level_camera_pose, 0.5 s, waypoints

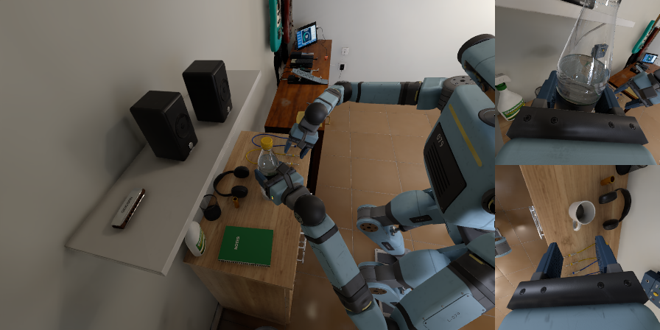R 106 646 672, -42 91 -8, -90 -40 20, 56. L -3 515 464, -54 0 84, 84 0 54, 57. Camera 931, -9 72 69, 99 12 0
R527661418458591492410460520056 L499629366446500584584500554057

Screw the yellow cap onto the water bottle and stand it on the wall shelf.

L489583346445500584584500555051
